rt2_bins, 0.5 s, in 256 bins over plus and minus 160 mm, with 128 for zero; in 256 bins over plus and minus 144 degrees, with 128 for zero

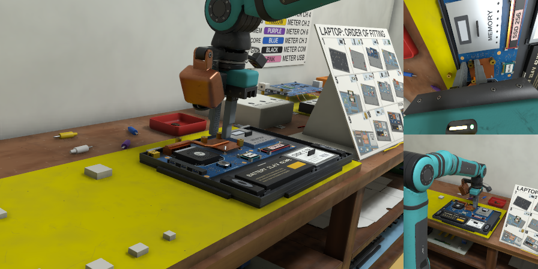R 612 -159 855, 1 0 -100, -98 20 -1, 18. Camera 317 675 1086, 36 -90 -27, -91 -39 10

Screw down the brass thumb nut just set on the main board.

0 128 128 128 128 128 177 214
